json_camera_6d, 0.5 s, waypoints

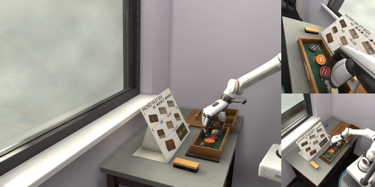R 408 226 1587, 0 97 23, -97 5 -22, 25, tips 21 34 177, 21 99 179, 9 62 105, -14 57 93, -30 55 84. Base. Camera 703, 1 -96 -27
{"arm": {"position": [0.408, 0.226, 1.587], "rotation": [0.229, 0.225, -0.947, -0.973, 0.052, -0.223], "gripper": 0.025, "thumb": [0.021, 0.034, 0.177], "index": [0.021, 0.099, 0.179], "middle": [0.009, 0.062, 0.105], "ring": [-0.014, 0.057, 0.093], "little": [-0.030, 0.055, 0.084]}, "base": [0.000, 0.000, 0.000]}

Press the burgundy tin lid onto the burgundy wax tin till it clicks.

{"arm": {"position": [0.408, 0.226, 1.588], "rotation": [0.229, 0.225, -0.947, -0.973, 0.052, -0.223], "gripper": 0.008, "thumb": [0.022, 0.046, 0.175], "index": [0.023, 0.084, 0.177], "middle": [0.009, 0.062, 0.103], "ring": [-0.014, 0.057, 0.091], "little": [-0.029, 0.056, 0.082]}, "base": [0.000, 0.000, 0.000]}
